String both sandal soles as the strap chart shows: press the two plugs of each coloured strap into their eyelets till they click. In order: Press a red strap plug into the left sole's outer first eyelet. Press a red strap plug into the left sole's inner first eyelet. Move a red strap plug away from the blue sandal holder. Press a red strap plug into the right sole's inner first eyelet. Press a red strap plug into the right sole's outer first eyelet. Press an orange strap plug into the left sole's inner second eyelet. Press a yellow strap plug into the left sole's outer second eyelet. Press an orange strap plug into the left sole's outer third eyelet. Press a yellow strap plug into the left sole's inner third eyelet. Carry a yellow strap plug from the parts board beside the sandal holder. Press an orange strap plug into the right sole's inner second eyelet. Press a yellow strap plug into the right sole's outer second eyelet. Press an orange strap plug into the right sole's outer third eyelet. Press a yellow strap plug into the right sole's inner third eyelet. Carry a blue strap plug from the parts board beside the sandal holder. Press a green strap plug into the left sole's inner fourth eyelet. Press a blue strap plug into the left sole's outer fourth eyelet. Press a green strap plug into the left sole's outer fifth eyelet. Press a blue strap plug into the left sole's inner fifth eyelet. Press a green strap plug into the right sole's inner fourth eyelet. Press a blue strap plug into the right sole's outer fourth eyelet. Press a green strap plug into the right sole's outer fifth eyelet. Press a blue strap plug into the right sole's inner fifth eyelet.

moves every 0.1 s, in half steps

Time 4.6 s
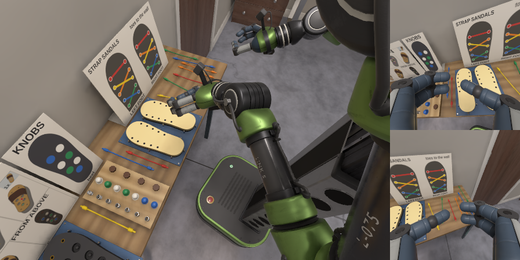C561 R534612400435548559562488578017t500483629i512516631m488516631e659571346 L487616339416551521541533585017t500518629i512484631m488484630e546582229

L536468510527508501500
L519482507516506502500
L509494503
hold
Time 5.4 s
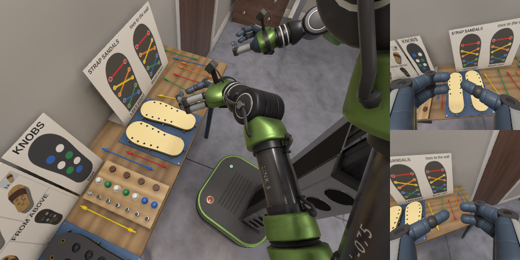C561 R534612400435548559562488578017t500482629i512516631m488516631e659571346 L492612341417547530544522587017t500518629i512483631m488484631e540579223

B492500511
B480500528
B467500546
B459500556
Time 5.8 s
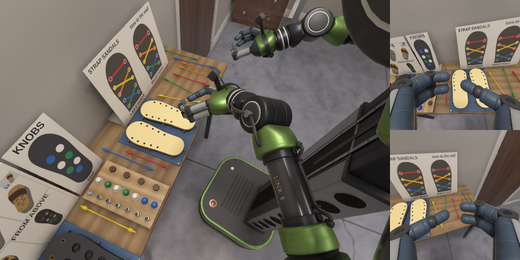C561 R533613394432549554556488582017t500482629i512516631m488516631e663571348 L495612332415547524538523590017t500518629i512483631m488484631e553579217

B457500559
B461499552
B472500538
B487500519
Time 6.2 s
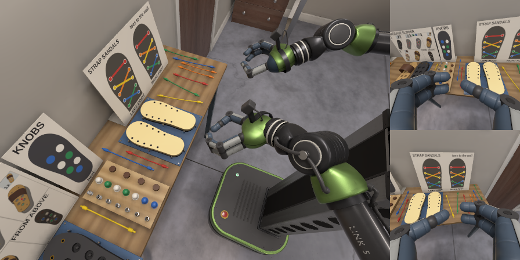C561 R538612377424548545545488589017t500482629i512516631m488516631e671571351 L509611310412546513526522594017t500518629i512483631m488484631e581579205

hold
hold
hold
hold
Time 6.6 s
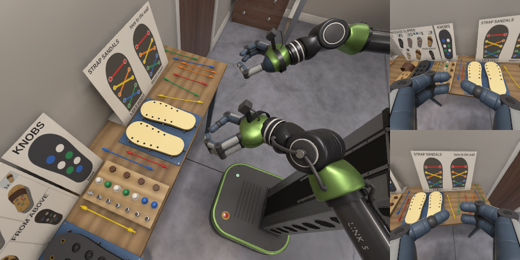C561 R535613377424549543543488590017t500482629i512516631m488516631e670572351 L508612310412547511524523594017t500518629i512483631m488484631e583579205

hold
hold
hold
hold
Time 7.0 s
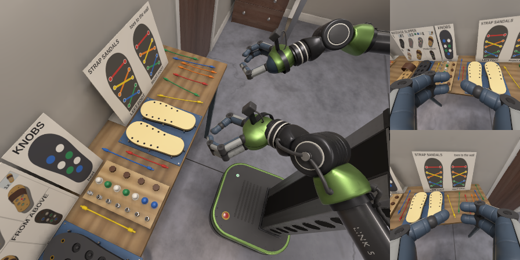C561 R538612376424548543543488589017t500482629i512516631m488516631e671571351 L510612308412546511524522595017t500518629i512483631m488484631e582579205

hold
hold
hold
hold
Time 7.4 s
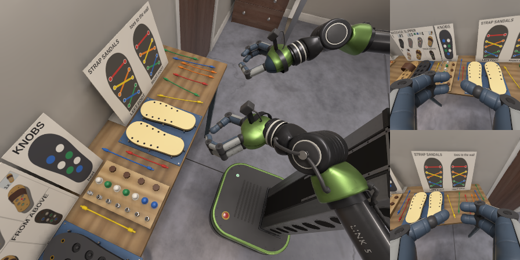C561 R537612376424549543543488590017t500482629i512516631m488516631e671571351 L509612309412547511524523594017t500518629i512483631m488484631e582579205

R502500499 L502500499
R500508500e500508500 L500508500e500508500
R498520501e500520500 L498520501e500520500
R498532501e501534497 L498532501e500534500
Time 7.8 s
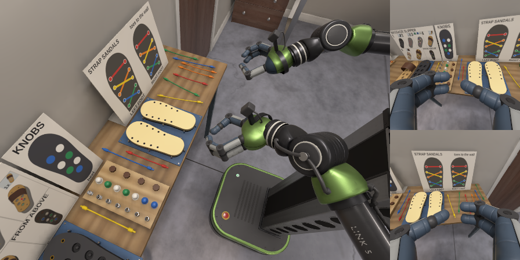C561 R537614376424548543543488590017t500482629i512516631m488516631e671572351 L509613309412547511524523595017t500518629i512483631m488484631e583580205

R498544501e502544499 L498544501e499546498
R500554500e500550500 L500554500e499552498
R500564500e500554500 L501564502e498554501
R500564500e499554498 L501564502e498554501
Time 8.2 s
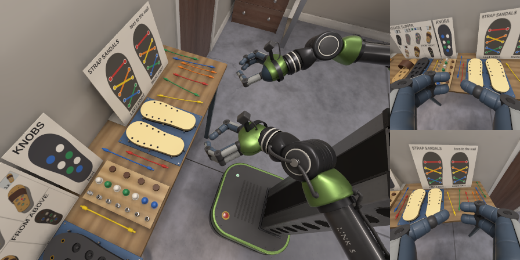C561 R537622376424548543543488590017t500482629i512516631m488516631e671580351 L509622309412547511524523595017t500518629i512483631m488484631e582588205

R500560500e499554498 L499560503e500554500
R501556502e499554498 L498554501e500554500
R501554502e500554500 L498554501e500554500
R498556501e500554500 L500554500e500554500
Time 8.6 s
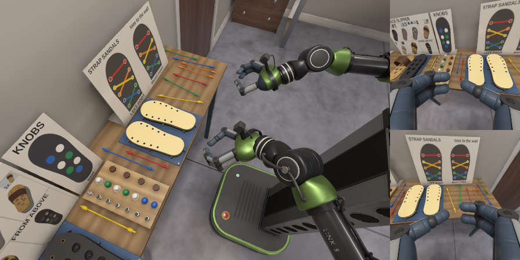C561 R537632376424548543543488589017t500482629i512516631m488516631e671590351 L509632309412547511524522595017t500518629i512483631m488484631e582597205

R498552501e500554500 L500552500e500552500
R498550501e500552500 L500548500e500552500
R500550500e500552500 L500550500e500552500
R500554500e500552500 L500554500e500552500
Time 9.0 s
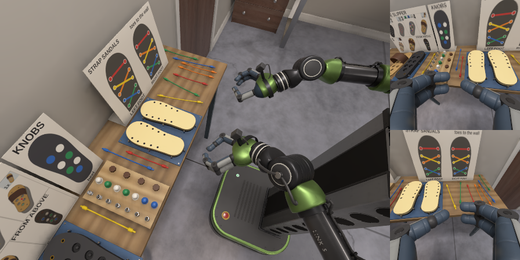C561 R537641376424548543543488589017t500482629i512516631m488516631e670599351 L509641309412547511524523594017t500518629i512483631m488484631e582606205

R500554500e500552500 L500554500e500552500
R500554500e500552500 L498552501e500552500
R500550500e500552500 L498548501e500552500
R500552500e500552500 L498552501e500554500
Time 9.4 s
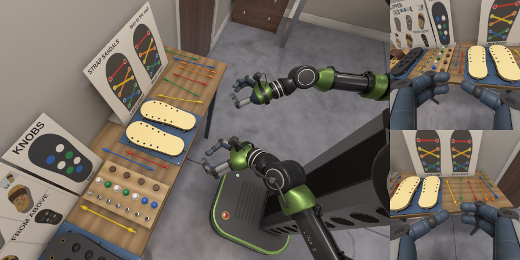C561 R537650376424548543543488590017t500482629i512516631m488516631e670607351 L509650309412547511524523594017t500518629i512483631m488484631e582615205

R498550501e500552500 L500552500e500554500
R498552501e499554498 L500552500e500554500
R498552501e499554498 L500552500e500554500
R501554502e499554498 L499554503e500554500
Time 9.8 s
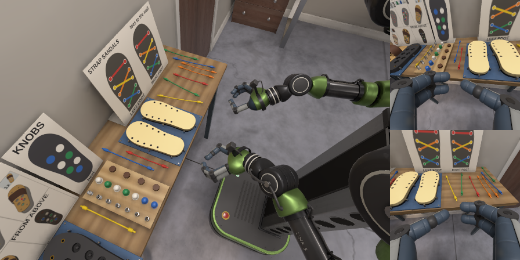C561 R537659376424548543543488590017t500482629i512516631m488516631e670617351 L509659309412547511524523595017t500518629i512483631m488484631e582624205

R501554502e500552500 L498554501e500554500
R500548500e502552499 L498548501e500552500
R500538500e502550499 L500538500e499552498
R500526500e502536499 L500526500e499538498
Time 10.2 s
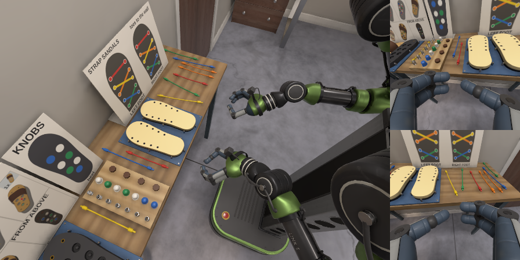C561 R537667376424549543543488590017t500482629i512516631m488516631e671625351 L509667309412546511524523595017t500518629i512483631m488484631e583633205

hold
hold
hold
R483504500512490497500 L517498508496514505500t500505500i500495500m500495500
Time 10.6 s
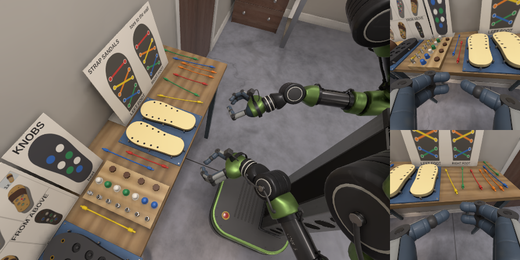C561 R537669376424548543543488590017t500482629i512516631m488516631e671628351 L509668309412546511524523594017t500518629i512483631m488483631e583635205

R464506500526480492500 L539494515493532512500
R441510501544466487500 L567488525492554520500t500504500i500496500
R427512506555456482500 L585486530489568527500
R422512514564450476500 L599486532490576531500
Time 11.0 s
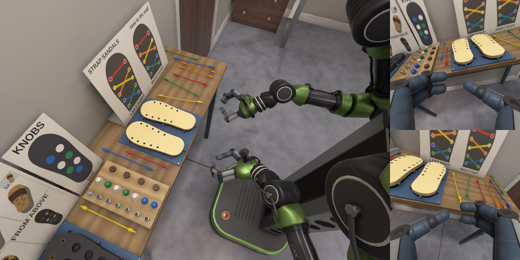C561 R527670376419544539523462590017t500482629i512516631m488516631e663636352 L521666313414537535548532582026t500522629i512479631m488479631e575630196

R425510524567448474500 L602488530492578534500
R430508533566448472500 L594490526495572535500
R435508539565448471500 L583492519497562531500
R442510546562448470500 L565494514500546524500
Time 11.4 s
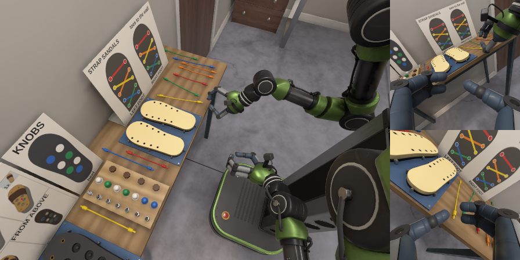C561 R515672381415543530489429569017t500482629i512516631m488516631e645647353 L536664318429524567569546557026t500522629i512479631m488479631e554622189

R448510552561446469500 L547498509500532517500
R453514556559444465500 L528500505499518510500
R455516559556442465500 L514500503
R459518564552442463500
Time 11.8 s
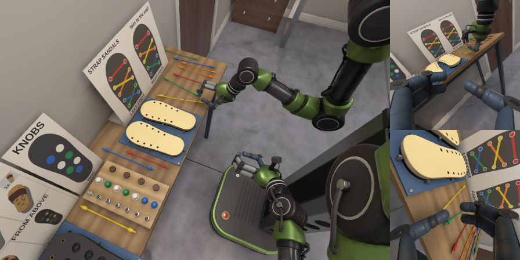C561 R507675390416551517456416532017t500482629i512516631m488516631e626655356 L541664319436520574571550549026t500522629i512479631m488479631e542620190

R461520567549440462500
R462522572545438460500
R462524572544436458500
R462522576540434456500
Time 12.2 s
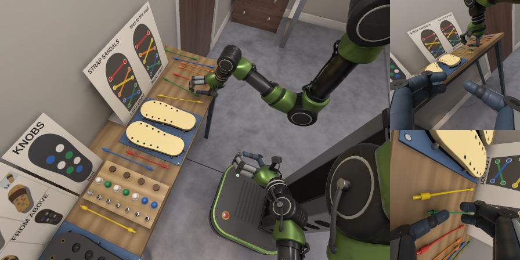C561 R500679402426567503433426489017t500482629i512516631m488516631e606658363 L541664319436520574571550549026t500522629i512479631m488479631e541620190

R462520576539434454500
R462516579536434454500
R460512577535434452500
R460506577534436450500
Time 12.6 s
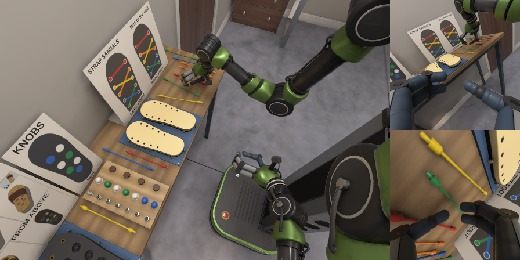C561 R495682414444582495428448453017t500482629i512516631m488516631e587656373 L541664319436520574571550549026t500522629i512479631m488479631e541620190

R462500576533436449500
R464492575532438447500
R464488572532438447500
R466488561530446451500
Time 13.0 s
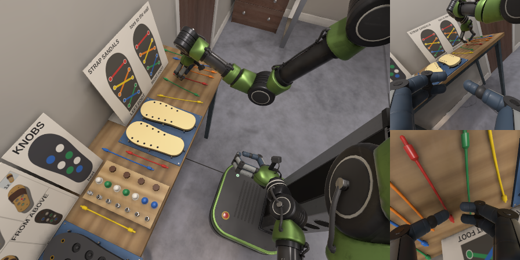C561 R488682428478597497444484418017t500482629i512516631m488516631e568649381 L541664319436520574571550549026t500522629i512479631m488479631e541620190

R473492550525454459500
R480504535518466469500
R488514522513478479500
R495514511507488488500
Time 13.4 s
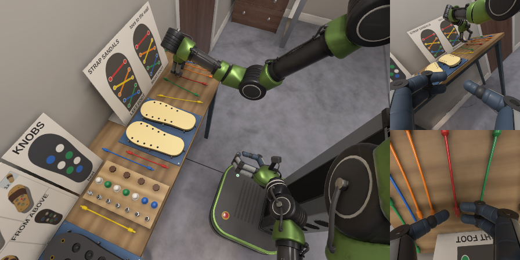C561 R485683434496600504460502408017t500482629i512516631m488516631e559644383 L541664319436520574572550549026t500522629i512479631m488479631e541620190

hold
R501502502
R503500501501500502500
hold
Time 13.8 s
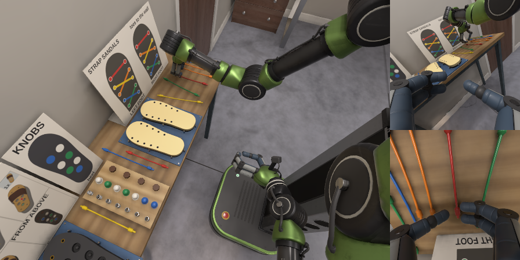C561 R485683434497600505461503408017t500482629i512516631m488516631e558644383 L541664319436520574572550549026t500522629i512479631m488479631e541620190

hold
hold
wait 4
R505516497500498500500
R506530494500496500500
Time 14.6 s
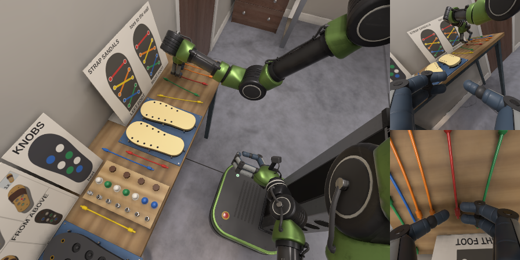C561 R485685434497600505462504408017t500482629i512516631m488516631e559644383 L541664319436520574572550549026t500522629i512479631m488479631e541620190

R506542494
R502538496
R502530499
R503520501
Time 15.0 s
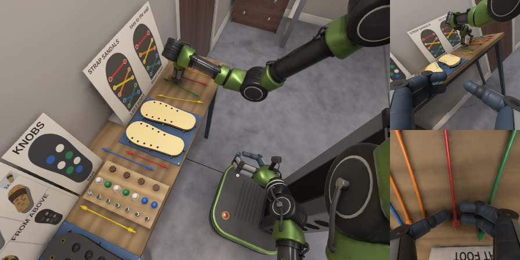C561 R485691433497600505463504407017t500482629i512516631m488516631e560645382 L541664319436520574572550549026t500522629i512479631m488479631e541620190

R503510501
hold
R503504501
hold
Rt500500501
Rt500504501i500496501m500496500
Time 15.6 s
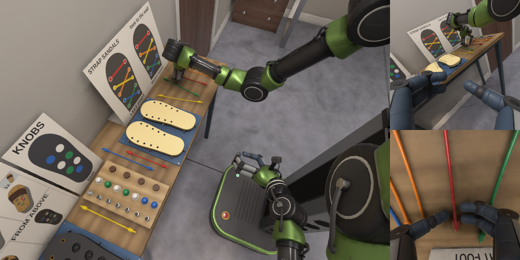C561 R485691433497600505463504407017t500482629i512516630m488516631e560645382 L541664319436520574571550549026t500522629i512479631m488479631e541620190

Rm500495500
Rt500505500i500495500m500495500
Rt500505500i500495500m500495500
Rt500505500i500495500m500495500
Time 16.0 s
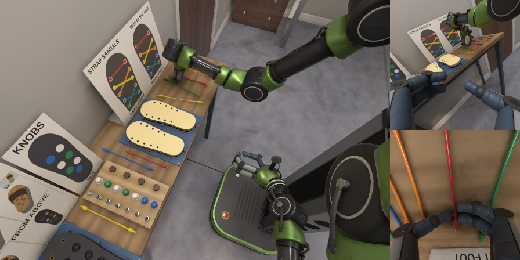C561 R485691434497600505463504407006t500488629i512511630m488511631e560645382 L541664319436520574572550549026t500522629i512479631m488479631e541620190

Rt500504501i500495501m500495500
Rt500504501i500495501m500495500
Rt500504500i500495500m500499499
Rt500505500i500494499m500500499
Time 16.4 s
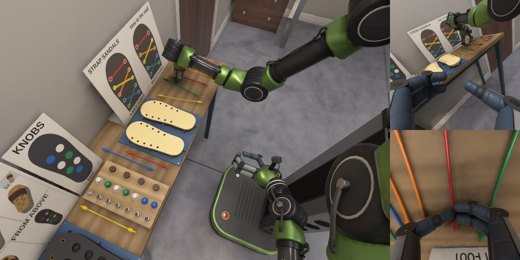C561 R485691434496600505463504407000t500491630i512507632m488508631e560645382 L541664319436520574571550549026t500522629i512479631m488479631e541620190

Rt500500499i500494499
Rt500501499i500498499m500499499
Rt500503498i500497498m500496499
Rt500506497i500496497m500495498
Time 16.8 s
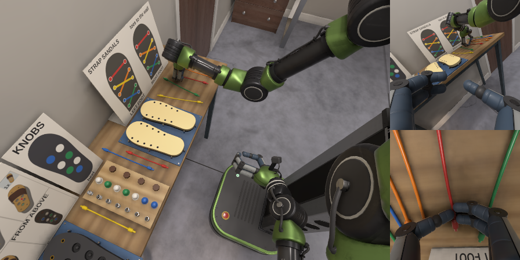C561 R485691434497600505463504407000t500490629i512506631m488508631e560645382 L541664319436520574571550549026t500522629i512479631m488479631e541620190

Rt500507496i500495497m500494497
hold
hold
Rt500506497
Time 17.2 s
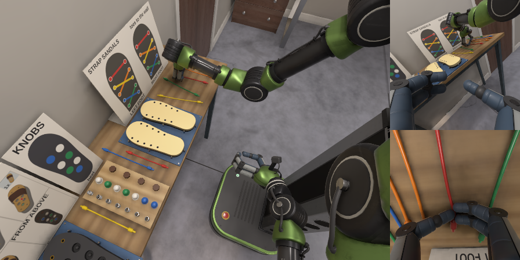C561 R485691434497600505463504407000t500491629i512506631m488507630e560645382 L541664319436520574571550549026t500522629i512479631m488479631e541620190

R504498499
R504490499
R503476501
R501462502t500505498i500496498m500498499
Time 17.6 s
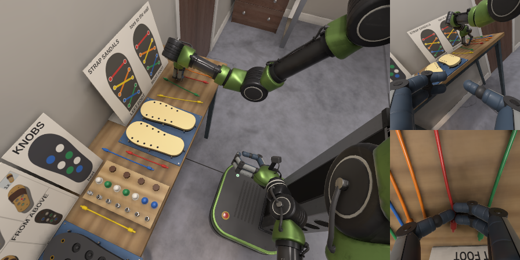C561 R485690433497600505463503407000t500491629i512506631m488506630e560646382 L541664319436520574572550549026t500522629i512479631m488479631e541620190

R500448500t500503499i500497499
R502444499
R502456499m500498499
Ri500497498
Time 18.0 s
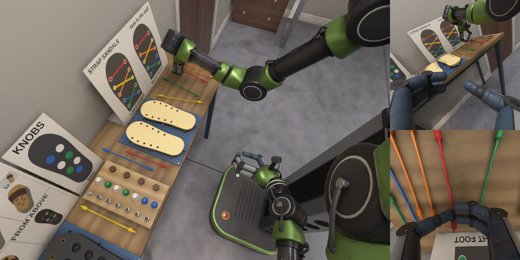C561 R485681433496600505463504407000t500491630i512506632m488507631e559645383 L541664319436520574572550549026t500522629i512479631m488479631e541620190

hold
hold
hold
R496474501496504508500
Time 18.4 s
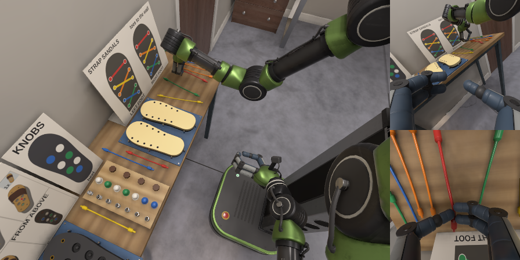C561 R485681433497600505463503407000t500491630i512506631m488507631e559645383 L541664319436520574572550549026t500522629i512479631m488479631e541620190

R486448497490510517500
R471428489476520533500
R461426478464528546500
R452434465455534555500
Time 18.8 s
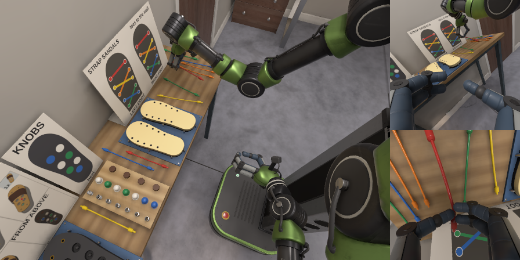C561 R479670431477597493453482413000t500491630i512506631m488507631e558643385 L541664319436520574572550549026t500522629i512479631m488479631e541620190

R451446453451538557500t500504498
R451460439449540554500t500505497i500496497m500497498
R452472429444540550500
R454482418441542545500t500506497i500495497m500496498
